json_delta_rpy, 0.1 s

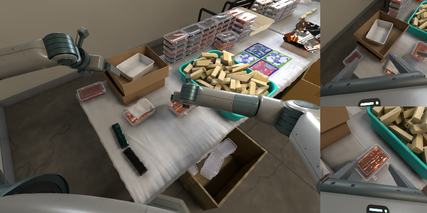R 668 -4 74, 52 1 -85, 3 -100 0, 119. L 593 382 282, 59 4 -81, 7 -100 0, 119. Base. Head 13 53. Camera 128 18 732, 59 13 -80, 22 -98 0

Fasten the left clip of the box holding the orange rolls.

{"right": {"position": {"x": 0.2, "y": 5.0, "z": 0.4}, "rotation": {"roll": 0.0, "pitch": 0.3, "yaw": -5.9}}}
